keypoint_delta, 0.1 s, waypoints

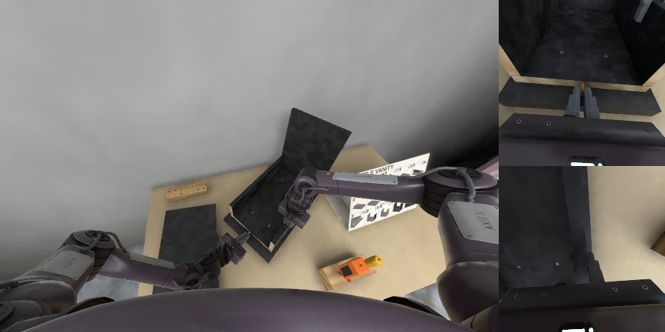R 168 695 270, 1 100 1, 74 0 -67, 18. L -17 771 237, 58 51 64, 74 0 -67, 6. Base. Head 0 50. Camera 1573, 0 77 64, 100 0 0

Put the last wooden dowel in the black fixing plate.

R498511497513501484487501508 L506498508495501504505501495 B500500500 E499501
